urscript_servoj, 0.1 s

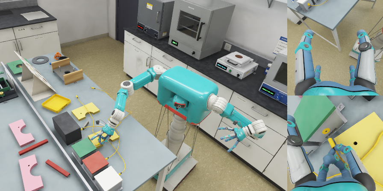R joints 84 26 -68 51 -128 60 52, 743 -150 50, 66 -3 -75, -75 4 -66, 67, tips 0 -98 105, 7 0 124, 0 -17 79, -8 0 124. L joints -26 57 70 127 -57 94 -89, 240 447 188, 51 -59 -62, -43 -80 41, 126, tips 0 73 123, 73 0 123, 0 -73 123, -73 0 123. Torso joints 370. Base. Camera 1316 645 1214, -61 -50 -61, -68 73 8
servoj([1.4610, 0.4588, -1.1831, 0.8863, -2.2419, 1.0494, 0.9046]) # right
rq_move(119) # right
set_thumb([0.000, -0.098, 0.105]) # right
set_index([0.007, 0.000, 0.124]) # right
set_middle([0.000, -0.017, 0.079]) # right
set_ring([-0.008, 0.000, 0.124]) # right
servoj([-0.4515, 0.9953, 1.2280, 2.2166, -1.0014, 1.6447, -1.5546]) # left
rq_move(0) # left
set_thumb([0.000, 0.073, 0.123]) # left
set_index([0.073, 0.000, 0.123]) # left
set_middle([0.000, -0.073, 0.123]) # left
set_ring([-0.073, 0.000, 0.123]) # left
set_torso([0.370])
set_base([0.000, 0.000, 0.0000])

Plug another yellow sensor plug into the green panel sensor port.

servoj([1.4524, 0.4676, -1.1931, 0.8995, -2.2779, 1.0225, 0.9298]) # right
set_index([-0.008, 0.000, 0.114]) # right
set_ring([0.007, 0.000, 0.115]) # right
set_base([0.000, 0.000, -0.0003])
